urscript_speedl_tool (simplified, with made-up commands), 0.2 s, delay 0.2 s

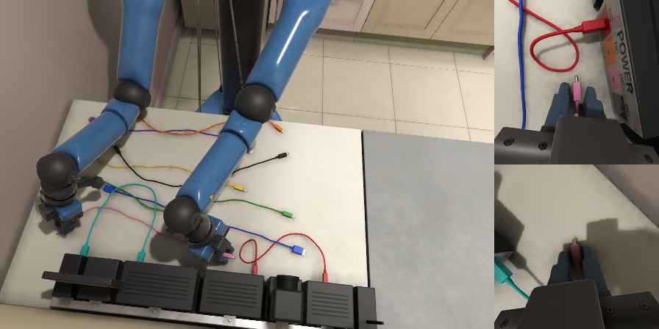R -449 870 207, -28 90 -32, -75 0 66, 21. L -28 870 137, 37 91 -20, -46 0 -89, 23. Base. Camera 888, 3 91 41, 100 -3 0

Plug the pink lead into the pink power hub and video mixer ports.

right: speedl(in_tool([0.000, 0.000, 0.000, 0.00, 0.00, 0.00]), a=5)
right: rq_move(248)
left: speedl(in_tool([0.000, 0.000, 0.000, 0.00, 0.00, 0.00]), a=5)
left: rq_move(250)
set_base([0.000, 0.000, 0.00])
